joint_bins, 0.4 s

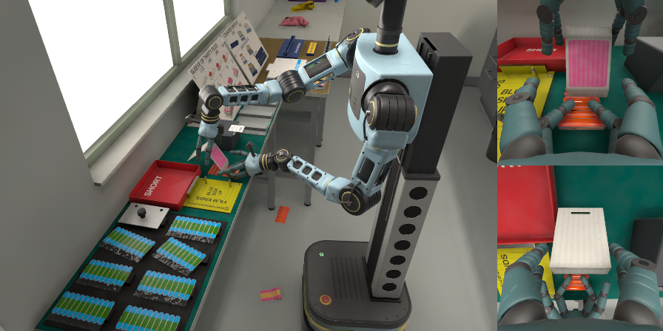R joints 56 -4 -37 51 23 -94 132, 603 -55 879, 14 -3 -99, -20 -98 0, 83, tips 19 -53 133, 19 46 132, -19 66 131, -19 -67 131. L joints 3 3 -45 89 -57 -36 156, 527 -26 829, 93 -20 -30, -21 -98 0, 112, tips 19 66 131, 19 -66 131, -19 -16 131, -19 20 131. Torso joints 713. Base. Camera 335 1083 1675, 9 -79 -60, -100 -8 -3

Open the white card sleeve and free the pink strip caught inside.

128 128 128 129 128 128 128 211 128 124 128 128 130 128 128 128 128 128 128 127 127 129 128 132 131 126 124 255 128 128 128 128 128 128 128 128 128 128 128 128 128 128 128 128
